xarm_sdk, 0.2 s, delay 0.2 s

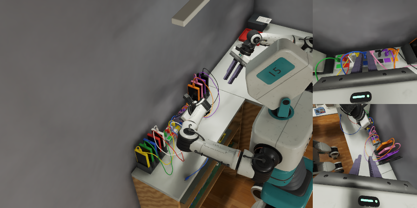R 420 -253 230, 27 49 -83, 89 -46 2, 28. L 604 0 65, 67 0 -75, 0 -100 0, 16. Base. Camera -141 1035 1544, 44 -53 -72, -83 -55 -11
right.set_servo_cartesian([420.2, -253.4, 229.9, 178.5, -33.9, 63.6])
right.set_gripper_position(185)
left.set_servo_cartesian([603.5, 0.1, 65.5, -179.9, -41.8, 0.0])
left.set_gripper_position(106)
base.move(0.0, 0.0, 0.0)

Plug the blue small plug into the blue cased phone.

right.set_servo_cartesian([422.3, -239.5, 230.8, 178.4, -34.4, 58.1])
right.set_gripper_position(132)
left.set_servo_cartesian([581.9, -0.5, 89.5, -179.9, -41.8, 0.0])
left.set_gripper_position(145)
